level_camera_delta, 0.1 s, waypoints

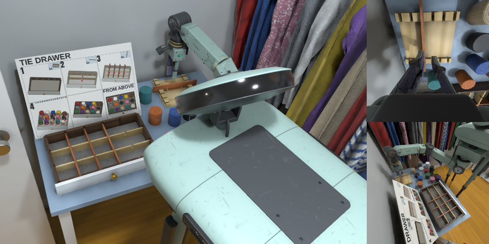R 71 945 1203, 0 100 -1, 35 -1 -94, 17. Base. Camera 1056, 9 72 69, 99 -12 0

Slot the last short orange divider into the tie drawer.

R493510511501498500499 B500500500
